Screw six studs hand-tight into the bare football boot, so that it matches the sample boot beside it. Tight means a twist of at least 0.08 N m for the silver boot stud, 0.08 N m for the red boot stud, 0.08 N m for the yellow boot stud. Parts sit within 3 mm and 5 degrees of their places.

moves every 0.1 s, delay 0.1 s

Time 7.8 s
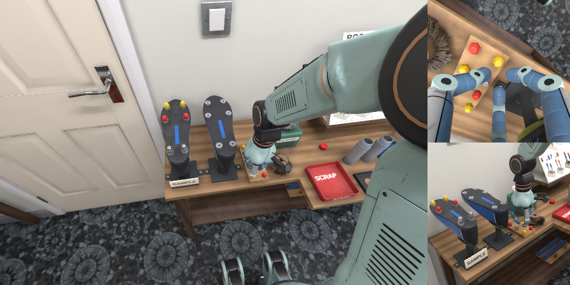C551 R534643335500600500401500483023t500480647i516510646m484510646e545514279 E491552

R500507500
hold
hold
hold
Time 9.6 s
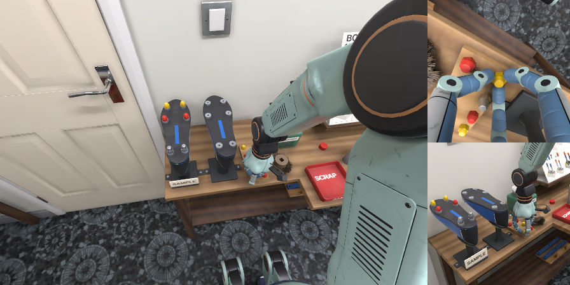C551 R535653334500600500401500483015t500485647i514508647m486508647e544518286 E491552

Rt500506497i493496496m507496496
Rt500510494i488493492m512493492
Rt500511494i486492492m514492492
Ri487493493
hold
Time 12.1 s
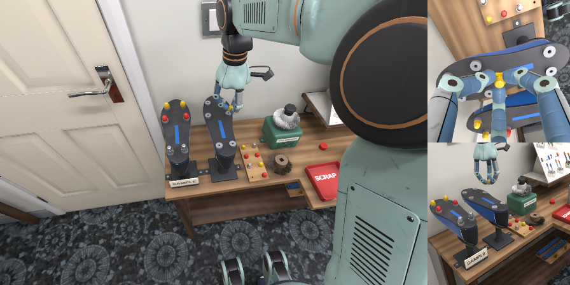C551 R510598366501600499442500419012t500487646i512507646m488507646e538519286 E491552

R466506544501469500500
R472510536501475500500
R480514526500482501500
R489515514500490501500
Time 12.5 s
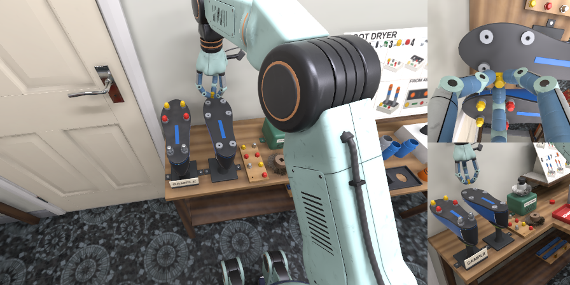C551 R496600383501600500482500402012t500487646i512507646m488507646e529536303 E491552

R496514505
R499508501
R500503500501500500500
R500500501
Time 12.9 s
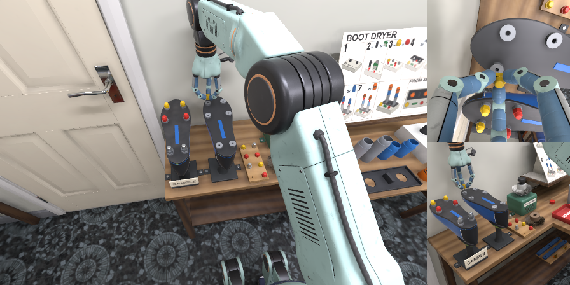C551 R493605387500600499490499400012t500487646i512507646m488507646e526542307 E491552

hold
R500500500
hold
R500501500
R500505501
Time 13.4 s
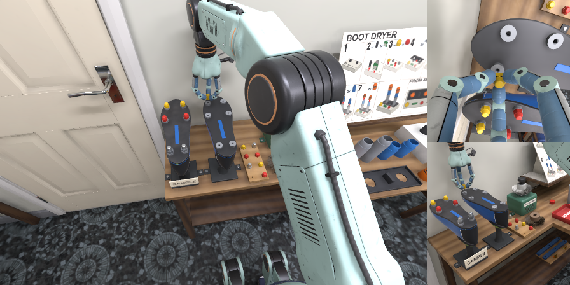C551 R493605387500600500491500400012t500487646i512507646m488507646e526541307 E491552

R499509501
R499510501
R499509501
R500507500
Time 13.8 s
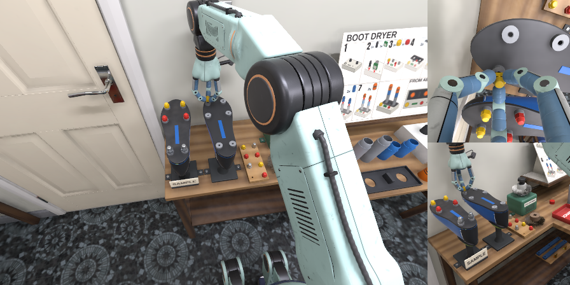C551 R493608388500600500491500400012t500487646i512507646m488507646e526542307 E491552

R500506500500504500500
R500503500500524500500
R500503500500546500500
R500503500500556500500
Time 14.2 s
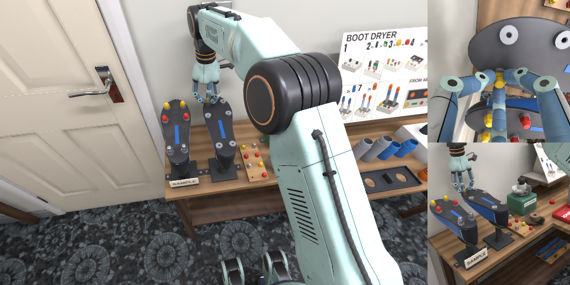C551 R492610388500600500476500403012t500487646i512507646m488507646e526542308 E491552

R500502500500559500500
R500502500501559500500
R500503500501560500500
R500503500500559500500
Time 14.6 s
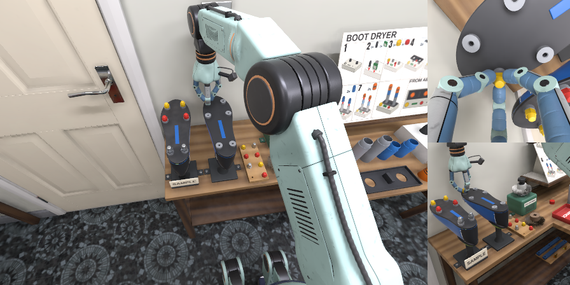C551 R493610388500600500411500455012t500487646i512507646m488508646e526542308 E491552

R500503500500560501500
R500502500500560500500
R500502501500559500500
R500503501500559500500
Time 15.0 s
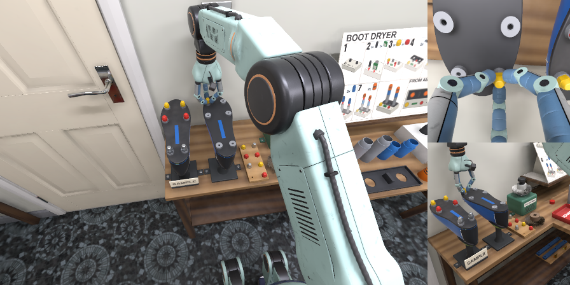C551 R493610388500600500408500540012t500487646i512507646m488508646e526542308 E491552

R500503500501559500500
R500502501501560500500m511492493
R500502501500560500500
R500503501500559501500
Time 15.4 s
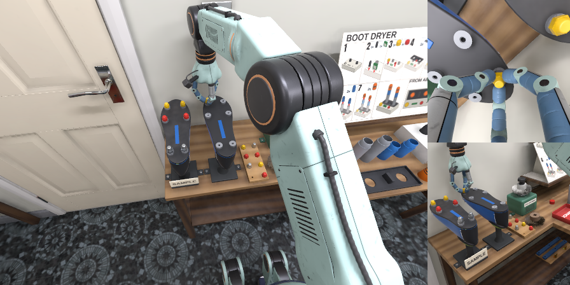C551 R493610388500600500472500596012t500487646i513506646m488507646e526542308 E491552

R500503501501559500500
R500502501501559500500
R500502501500556500500
R501503501500535500500
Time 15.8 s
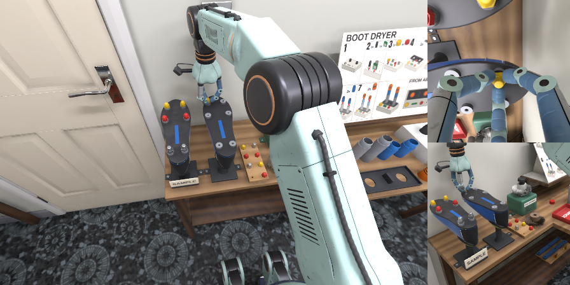C551 R492610388500600500556500583012t500486646i512506646m488507646e526542308 E491552

R501503501500513500500
hold
hold
R500502500500499500500t500505498i493497497m506496497
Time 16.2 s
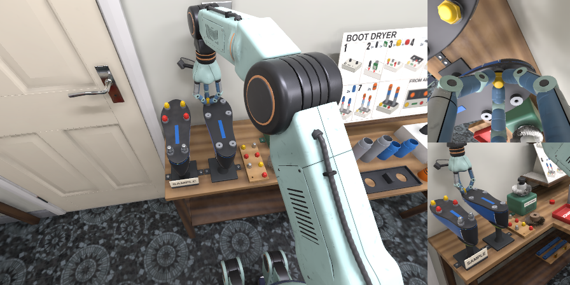C551 R492611388500600500579500562012t500486646i512506646m488507646e526542308 E491552

R500502500500498500500t500501500i499500500m501500500
R501503501500494500500t500498500i502501500m498501500
R501502501500487499500t500496500i504502500m497502500
R500502500500470499500
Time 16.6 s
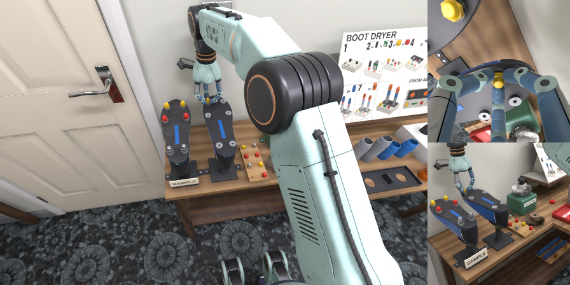C551 R493611388500600500574500567015t500484647i514507646m486507646e526542308 E491552

R500500500499455500500i502501500
R500499500499447500500t500499500
R500499500500445500500t500499500
R500500500500445500500
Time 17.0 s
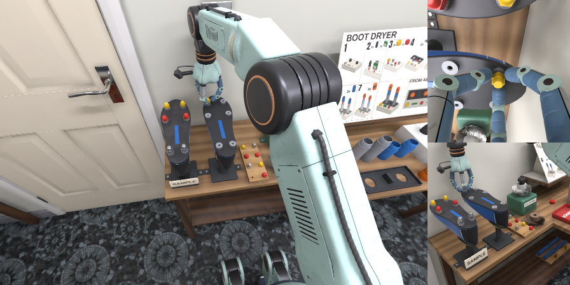C551 R493611388500600500517500599021t500482647i516509646m484509646e526542308 E491552

R500500500499446500500t500499500i501501500m499501500
R500500500499445500500
R500500500500445500500t500499500m499501501
R500500500500445500500
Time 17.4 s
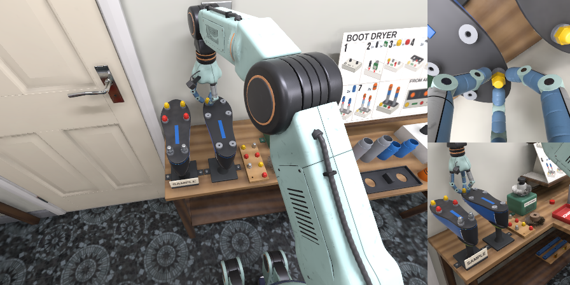C551 R493611388500600500439500579022t500481647i517509646m484510646e526542308 E491552

R500500500500446499500
R500500500500446499500
R500500500499445500500
R500500500499445500500
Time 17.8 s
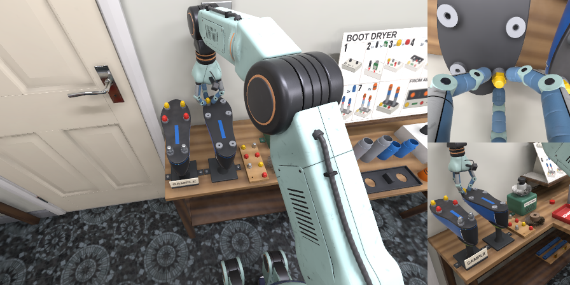C551 R493611388500600500401500510023t500480647i517510646m483510647e526542307 E491552

R500500500500446500500
R500500500500445500500
R500500500500446499500
R500500500500446499500
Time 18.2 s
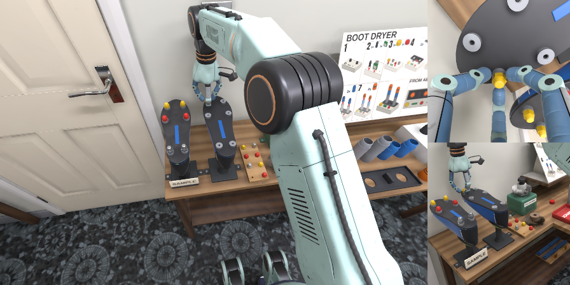C551 R493611388500600500425500434023t500480647i517510646m483510647e526542308 E491552

R500500500499446500500
R500500500499445500500
R500500500500449500500
R500500500500468500500
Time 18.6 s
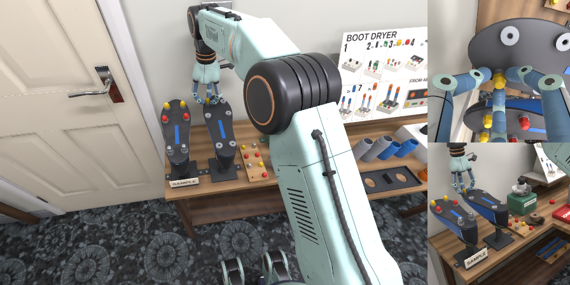C551 R493611388500600500495500400023t500480647i517510646m483510647e526542308 E491552

R500500500500488500500
hold
hold
R500500500500501500500t500505500i497498501m505497500
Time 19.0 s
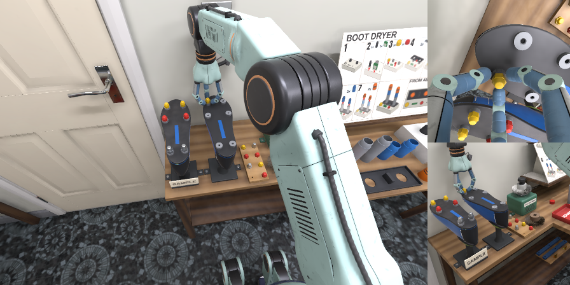C551 R493611388500600500515500401023t500480647i517510646m483510647e526542308 E491552

hold
R500500500500501500500t500505500i496498500
R500500500500501500500t500505500i495497500
R500500500500502500500t500505500i495497500m501499499
